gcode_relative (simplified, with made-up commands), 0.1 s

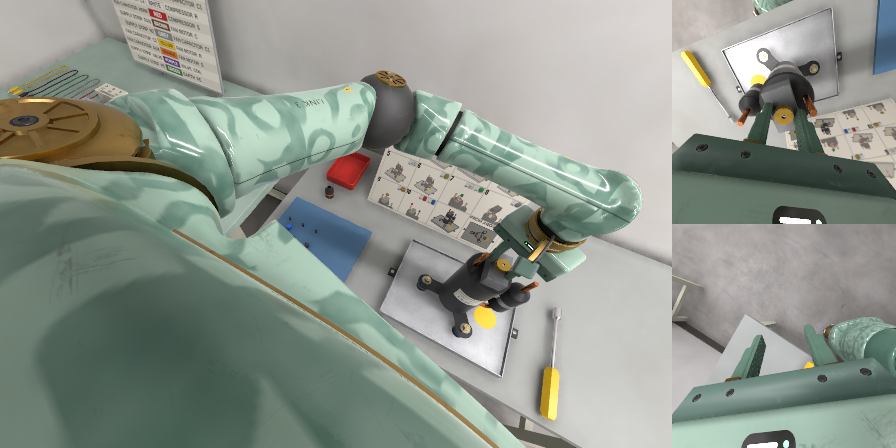R 326 -515 320, -19 -31 -93, -87 50 1, 55. L 436 -49 274, 1 0 -100, 27 96 0, 32. Base. Head 44 59. Camera 74 47 748, 37 36 -86, 69 -72 0

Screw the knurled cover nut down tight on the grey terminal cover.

T2 G91 G1 X-0.1 Y-0.3 Z0.0 A-0.2 B-0.2 C11.3 S32.1
